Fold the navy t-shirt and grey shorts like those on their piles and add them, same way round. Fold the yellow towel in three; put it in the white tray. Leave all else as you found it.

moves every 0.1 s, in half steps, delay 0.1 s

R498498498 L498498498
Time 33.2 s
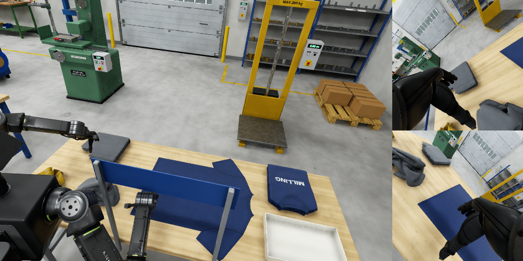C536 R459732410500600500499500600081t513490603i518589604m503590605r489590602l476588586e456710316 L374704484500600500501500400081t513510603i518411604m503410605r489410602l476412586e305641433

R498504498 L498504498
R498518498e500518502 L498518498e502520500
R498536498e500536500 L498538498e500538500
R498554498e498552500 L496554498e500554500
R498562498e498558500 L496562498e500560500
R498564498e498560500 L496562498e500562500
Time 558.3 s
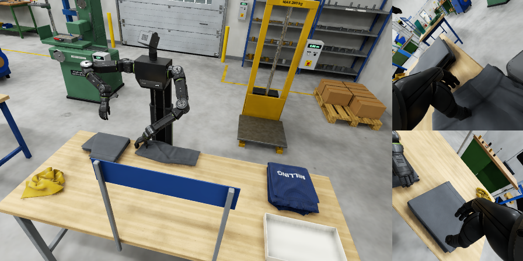C536 R350734603500599517497517402044t513511604i518567605m503567605r489568602l477569592e299670672 L415785580506600499598494479056t512495605i518427605m503426605r489426602l477424591e489706609

Li500501500m500501500r500506500l500506500
Lt501490500i500505500m500503500l500505500
Lt501500500i500501500m501500500r501500500l499500500
L502502502t501492500i500505500m500503500r500503500l500503500
L502506502t501484498i500509499m500506499r500504500l500505500
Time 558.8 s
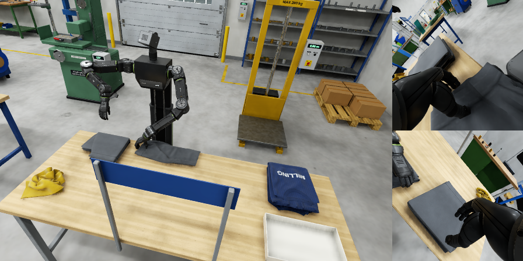C536 R350734603500599517497517402044t513511604i518567605m503567605r489568602l477569592e299670672 L415786580506600499598494480049t513491605i518431605m503429605r490431602l477430592e489706610

L502508502r500505500
Lt501489498i500506499m500506499r500506500l500505500
Lt500494499i500503500m500505500r500507500l500506500
Lt500497500
L500504502i500501500l500503500
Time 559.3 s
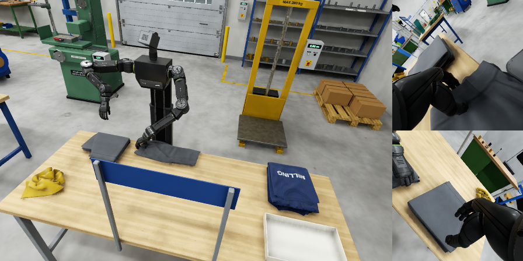C536 R350734603500599517497517402044t513511604i518567605m503567605r489568602l477569592e299670672 L415786580506600499598493480032t513484604i518440605m503438604r489441602l477439592e489706610

Lt500499500i500498500m500499500r500499500l500499500
Lt500502501i500495501m500496501r500494500l500494500
Lt500504501i500493501m500495501r500492500l500491500
Lt500505501r500493500
Lt500505500i500494500m500497500
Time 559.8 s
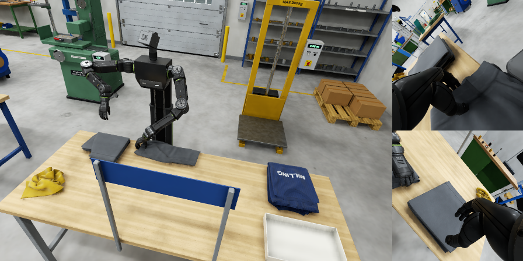C536 R350734603500599517497517402044t513511604i518567605m503567605r489568602l477569592e299670672 L415786580506600499598494480039t513486605i518436605m503434605r489434602l477432592e489706610

Li500495500
Lt500504500i500495500
Lt500499500i500500501m500502500r500503500l500503500
Lt500492499i500504500m500502500r500507500l500506500
L504504502t501483497i500508499m500504499
Lt502476495i500513498m500506499l500504500
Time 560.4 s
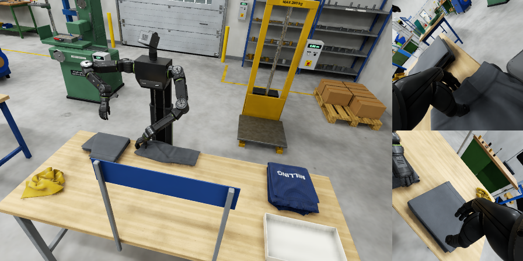C536 R350734603500599517497517402044t513511604i518567605m503567605r489568602l477569592e299670672 L415786580506600499598494480039t513486604i518435605m503434605r489437602l477435592e489707610

Lt502479495i500512498m500506499r500503500l500503500
Lt502483495i500509498m500506499r500504500l500504500
L500504504t500493498i500505499m500504500r500506500l500505500
Lt500499501i500502500r500506500l500505500
Lt499503502i500500501m500501501l500504500
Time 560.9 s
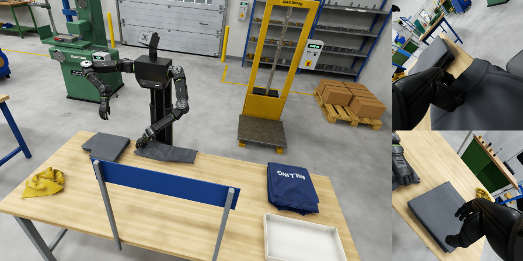C536 R350734603500599517497517402044t513511604i518567605m503567605r489568602l477569592e299670672 L415787580506600499598494480011t514468601i518447604m503442604r489443602l477441592e489707610

L502504502t499504502r500503500l500504500
Lr500503500
Lt500505502i500499500r500501500l500501500
Lt499507503i500499501m500502501r500498500l500497500
Lt500503501i500501500m500500501r500502500l500501500
Lt500495499i500505499m500502499
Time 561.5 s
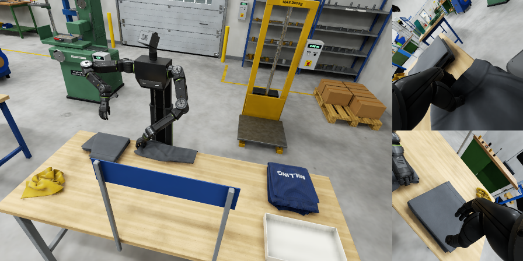C536 R350734603500599517497517402044t513511604i518567605m503567605r489568602l477569592e299670672 L415786580506600499598494480013t513470603i518445605m503444605r489445603l477444592e489707610

Lt501490497i499508498m500504499r500504500l500504500
Lt501490497i499508498m500504499l500502500
Lt501486495i499509497m500504499
Lt501486495i500510497m500503499r500502499l500501500
Lm500503499l500502500
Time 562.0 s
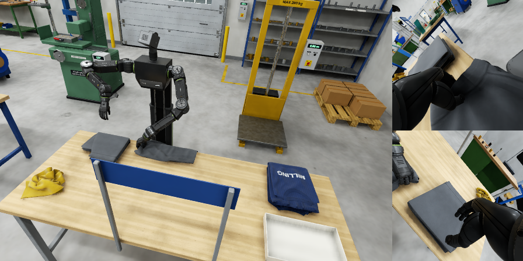C536 R350734603500599517497517402044t513511604i518567605m503567605r489568602l477569592e299670672 L415786580506600499598494480005t513466602i518448605m503448604r489450602l477449592e489707610

Lt502486494i500510497m500503499
Li500511497m500504499r500502500l500502500
Lt502485494
hold
Li499511496r500502500l500501500
L502504502m501504499
Lt501484494i499512496l500501500
Ll500501500
hold
Lt501484493m500505498r500502500l500502500
Li499513496
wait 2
Lt502483492i499513495
L502504502m500505498
